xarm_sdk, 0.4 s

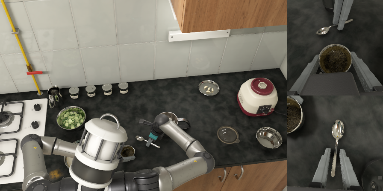R 399 -247 15, 14 23 -96, 85 -53 0, 22. L 347 -130 26, 39 -63 -67, -85 -53 0, 71. Camera -421 -118 1378, 64 -8 -77, -12 -99 0
right.set_servo_cartesian([399.0, -246.7, 14.6, -179.9, -15.4, 58.1])
right.set_gripper_position(229)
left.set_servo_cartesian([346.5, -129.7, 26.4, 179.9, -47.7, -58.0])
left.set_gripper_position(749)

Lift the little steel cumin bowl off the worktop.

right.set_servo_cartesian([398.6, -247.5, 20.0, -180.0, -20.3, 58.1])
left.set_servo_cartesian([346.4, -130.0, 26.4, 179.9, -47.7, -58.0])
left.set_gripper_position(653)
